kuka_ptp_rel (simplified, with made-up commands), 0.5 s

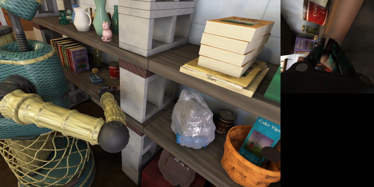R joints 88 16 72 129 19 9 -31, 346 313 45, -29 91 -31, 9 -29 -95, 22. Torso joints 430. Camera 699 -748 701, -6 84 -54, 99 10 5

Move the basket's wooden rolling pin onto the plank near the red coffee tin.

PTP_REL {A1 18.68, A2 -10.28, A3 -5.44, A4 -0.93, A5 28.35, A6 4.74, A7 -10.88}
GRIP(0.3)
SET_torso({t1 -2.3})
